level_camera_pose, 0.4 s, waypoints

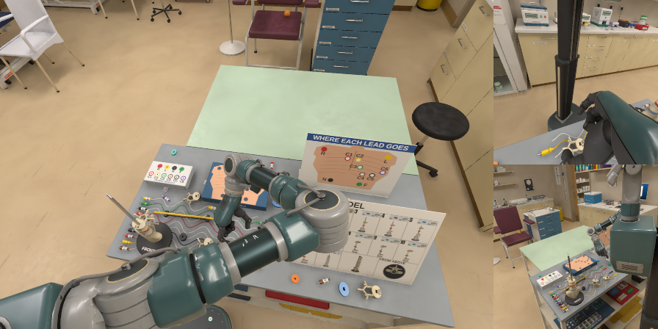R -62 758 268, 31 87 -37, -77 0 -64, 42, tips 14 8 118, 15 86 119, 6 44 74, -10 40 66, -21 39 60. Base. Camera 969, -4 82 58, 100 5 0
R485690317531587463423500436042t500500500i500500500m500500500r500500500l500500500 B500500500

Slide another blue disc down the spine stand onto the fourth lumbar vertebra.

R523696303545587480459501409043t501499500m500500499r500501500
